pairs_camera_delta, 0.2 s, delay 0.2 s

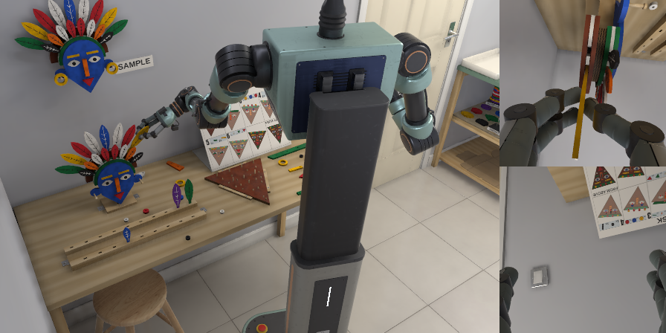R 331 -359 1795, -36 7 93, -92 11 -37, 126, tips 0 -75 146, 12 74 147, -12 74 147. L -406 -118 1767, -79 61 -8, 51 57 -65, 0, tips 0 7 145, 12 -7 146, -12 -9 146. Base. Camera 1979, 1 -81 -58

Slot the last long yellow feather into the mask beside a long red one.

R: position x=+0 y=+0 z=+0 index index_x=+0 index_y=+0 index_z=+0 middle middle_x=+0 middle_y=+0 middle_z=+0 | L: position x=-13 y=+15 z=+1 rotation rx=+0.4 ry=-0.1 rz=+0.1 thumb thumb_x=+0 thumb_y=-19 thumb_z=-10 index index_x=+0 index_y=+15 index_z=-7 middle middle_x=+0 middle_y=+15 middle_z=-7 | base forward=+0 left=+0 turn_left=+0.0
